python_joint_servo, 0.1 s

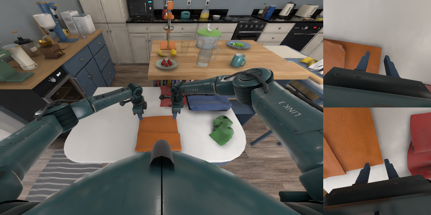R joints 84 9 -124 59 -75 57 -43, 538 -81 840, -1 1 -100, 100 0 -1, 42. L joints 62 23 -80 69 67 -79 -46, 527 130 844, 0 -2 -100, 100 -4 0, 42. Torso joints 475. Base. Head 0 49. Camera 107 0 1400, 66 0 -75, 0 -100 0
right.servo_j([1.467, 0.151, -2.166, 1.030, -1.303, 1.002, -0.749])
right.gripper.move(0.042)
left.servo_j([1.081, 0.403, -1.399, 1.205, 1.177, -1.373, -0.809])
left.gripper.move(0.042)
torso.move(0.475)
base.move(0.000, 0.000, 0.000)
head.move(0.001, 0.852)

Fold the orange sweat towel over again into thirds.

right.servo_j([1.462, 0.147, -2.168, 1.022, -1.311, 0.992, -0.747])
left.servo_j([1.077, 0.398, -1.397, 1.199, 1.165, -1.368, -0.775])
